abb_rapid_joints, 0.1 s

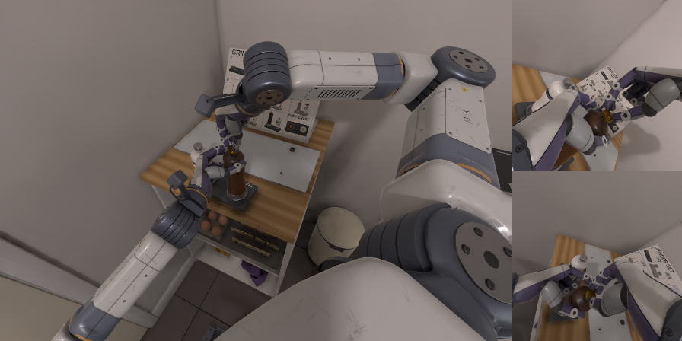R joints 108 69 -94 132 70 -79 66, 467 -242 1080, 0 1 -100, 100 -1 0, 10, tips 14 33 124, 23 59 126, 6 57 124, -10 40 66, -21 39 59. L joints 39 7 -67 104 -5 -32 129, 466 -244 1034, -3 -100 -9, -100 4 -1, 42, tips 16 -16 124, 25 -70 125, 7 -74 126, -10 -43 56, -22 -41 51. Torso joints 699. Base. Head -37 47. Camera 110 -47 1411, 55 -41 -73, -60 -80 0
T_ROB_R: MoveAbsJ [107.8,68.7,-94.2,132.1,69.7,-78.5,66.4], vmax, fine, tool0;
T_ROB_R: g_MoveTo 9.8;
T_ROB_R: Set_thumb [14.4,33.2,124.4];
T_ROB_R: Set_index [23.3,58.9,125.8];
T_ROB_R: Set_middle [6.3,57.0,123.7];
T_ROB_R: Set_ring [-10.0,40.5,65.8];
T_ROB_R: Set_little [-21.1,39.2,59.4];
T_ROB_L: MoveAbsJ [39.1,7.3,-67.3,104.2,-4.6,-31.9,129.1], vmax, fine, tool0;
T_ROB_L: g_MoveTo 41.5;
T_ROB_L: Set_thumb [15.9,-15.7,124.3];
T_ROB_L: Set_index [24.5,-70.1,125.5];
T_ROB_L: Set_middle [6.7,-74.4,126.0];
T_ROB_L: Set_ring [-9.9,-43.2,55.8];
T_ROB_L: Set_little [-21.7,-41.3,51.0];
Set_torso [699.5];
Set_base [0.0,0.0,0.0];
Set_head [-37.0,47.0];

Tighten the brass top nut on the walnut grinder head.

T_ROB_R: MoveAbsJ [108.1,64.0,-94.1,132.5,67.5,-88.5,82.0], vmax, fine, tool0;
T_ROB_R: g_MoveTo 9.6;
T_ROB_R: Set_thumb [15.4,35.3,123.8];
T_ROB_R: Set_index [23.3,58.8,125.8];
T_ROB_R: Set_middle [6.3,63.1,128.7];
T_ROB_R: Set_ring [-10.1,40.5,65.4];
T_ROB_R: Set_little [-20.4,39.3,59.4];
T_ROB_L: MoveAbsJ [39.3,7.1,-67.5,103.8,-4.2,-32.2,129.1], vmax, fine, tool0;
T_ROB_L: g_MoveTo 26.7;
T_ROB_L: Set_thumb [17.6,-44.1,118.1];
T_ROB_L: Set_index [22.0,-57.0,122.1];
T_ROB_L: Set_middle [6.0,-56.5,120.0];
T_ROB_L: Set_ring [-10.0,-43.5,55.5];
T_ROB_L: Set_little [-21.1,-40.6,51.7];
